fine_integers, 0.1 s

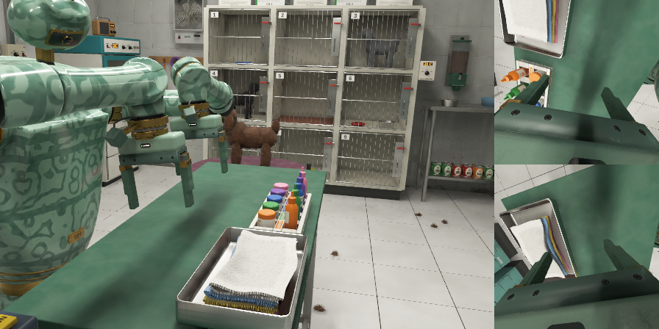R 454 -143 173, 14 1 -99, -99 -4 -14, 98. L 440 93 175, 13 -1 -99, -99 -5 -13, 100. Base. Camera 801 -824 430, -26 94 -24, 96 27 3
45371,-14254,17277,-21939,20966,-1444,9832,43993,9306,17499,-22162,21002,-1558,9989,0,0,0

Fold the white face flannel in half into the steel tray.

42839,-12823,18483,-22387,21502,-607,10642,41517,11797,18695,-22516,21466,-569,10748,1,-16,1
